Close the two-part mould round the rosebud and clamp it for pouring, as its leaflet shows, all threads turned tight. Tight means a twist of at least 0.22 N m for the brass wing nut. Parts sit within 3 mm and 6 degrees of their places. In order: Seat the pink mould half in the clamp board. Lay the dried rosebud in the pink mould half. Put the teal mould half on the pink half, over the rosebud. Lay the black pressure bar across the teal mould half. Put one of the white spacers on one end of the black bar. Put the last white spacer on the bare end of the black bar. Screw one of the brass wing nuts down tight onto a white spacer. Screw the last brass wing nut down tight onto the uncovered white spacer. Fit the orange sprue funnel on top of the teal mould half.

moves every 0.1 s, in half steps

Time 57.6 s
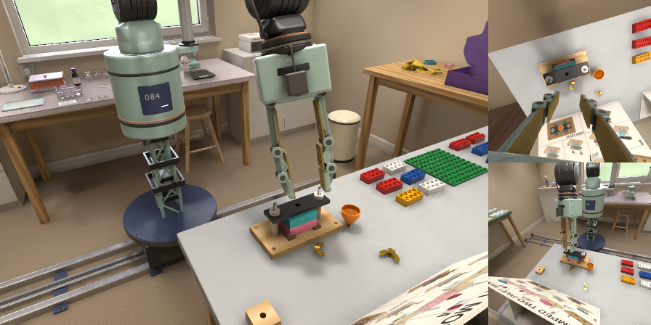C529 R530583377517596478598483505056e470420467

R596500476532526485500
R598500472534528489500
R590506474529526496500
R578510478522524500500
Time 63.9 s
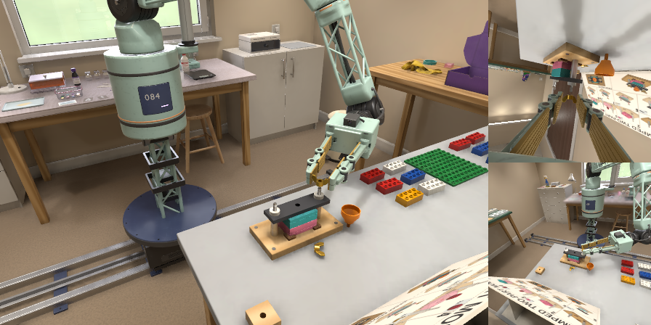C529 R541594399446509416584501446037e535484500

hold
R500502500
hold
hold
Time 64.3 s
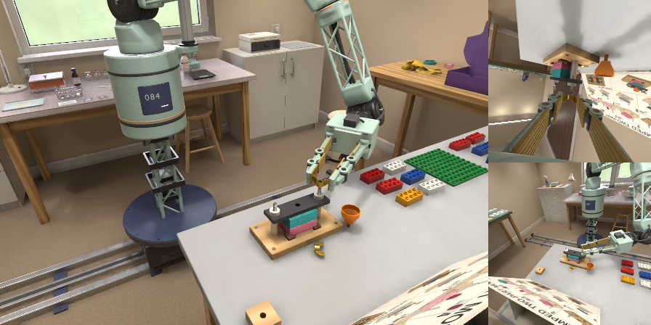C529 R541594399446509416584501446037e535484500

R500500500498500499500
R500504500
R502506501
R502508501498500499500
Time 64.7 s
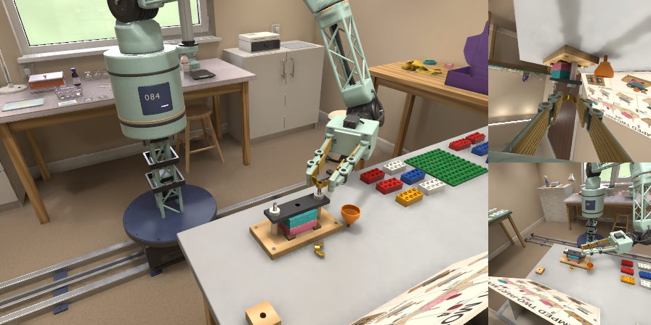C529 R542595399446509416584500446037e536485500

R500510500
R498512499
R500510500
R500510500
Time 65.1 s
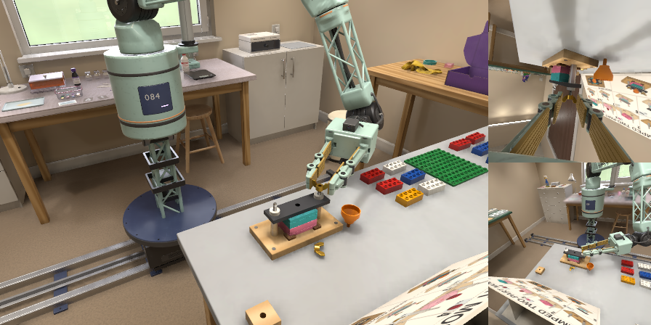C529 R542597399446509416584499446037e536487499

R500510500
R500510500
R500510500
hold
